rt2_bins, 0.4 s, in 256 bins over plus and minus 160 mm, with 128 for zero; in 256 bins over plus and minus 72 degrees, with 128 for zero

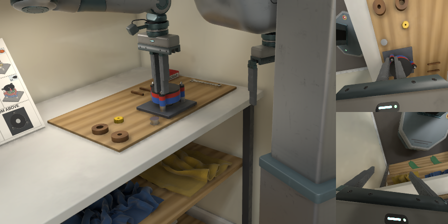R 415 -317 31, 0 0 -100, 0 100 0, 128. L 532 6 93, 0 0 -100, 94 34 0, 17. Base. Camera -481 466 486, 83 -39 -39, -45 -89 -7

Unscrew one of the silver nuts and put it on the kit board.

0 128 128 128 128 128 128 0 128 128 128 128 128 40 220 128 128 128
